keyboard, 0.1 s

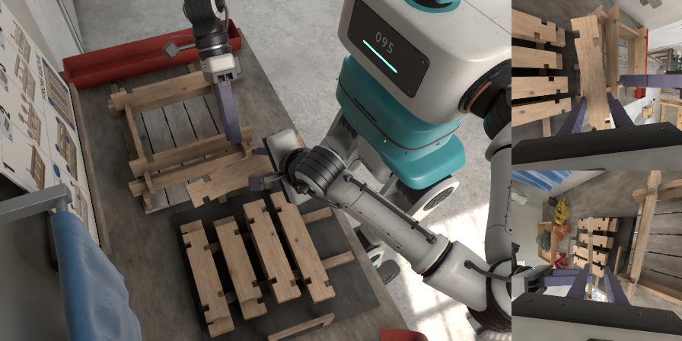R -42 687 531, 21 76 -62, -25 65 71, 34. L 22 722 486, -31 76 57, -37 -65 66, 49. Base. Camera 1709, 1 84 54, 100 -1 0

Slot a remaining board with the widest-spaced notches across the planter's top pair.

R> d3 r1 s1 k1 L> a2 r3 w3 i1 e3 x10
